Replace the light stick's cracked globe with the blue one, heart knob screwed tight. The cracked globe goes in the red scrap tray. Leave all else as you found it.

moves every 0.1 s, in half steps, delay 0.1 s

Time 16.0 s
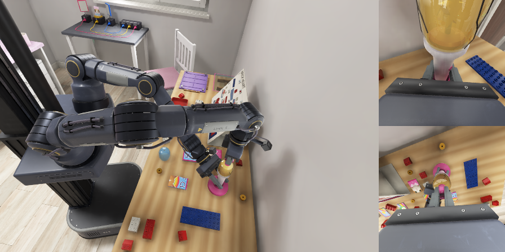C546 R554647346500600500475500403011e482574319 L559688341566541437431500428033e471612412

R496498502502440501500
R496498502500478500500
hold
hold
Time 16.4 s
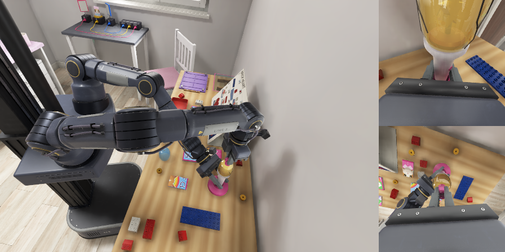C546 R554647346500600500522500402013e482576317 L559688341566541437431500428033e471612412

hold
hold
hold
hold
hold
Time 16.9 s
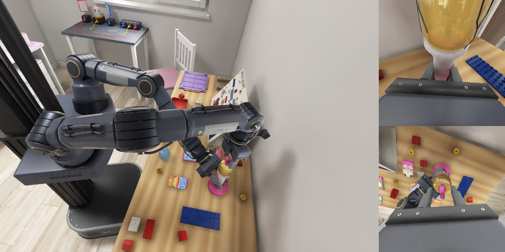C546 R554647346500600500522500402046e482576317 L559688341566541437431500428033e471612412

R499498502500546500500
R497498501500592500500
R496496502500608500500
R496498502500610500500
